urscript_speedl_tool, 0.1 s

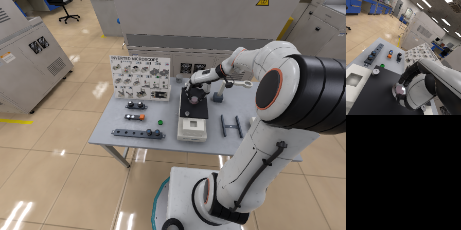R 131 535 527, -8 100 -1, -94 -8 34, 33, tips 21 39 177, 33 92 179, 9 93 178, -14 61 80, -31 59 73. Base. Camera 1435, 0 80 60, 100 0 0

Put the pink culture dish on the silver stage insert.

speedl(in_tool([-0.002, -0.002, 0.026, 0.00, 0.00, 0.00]), a=5)
rq_move(221)
set_thumb([0.000, 0.000, 0.000])
set_index([0.000, 0.000, 0.000])
set_middle([0.000, 0.000, 0.000])
set_ring([0.000, 0.000, 0.000])
set_little([0.000, 0.000, 0.000])
set_base([0.000, 0.000, 0.00])
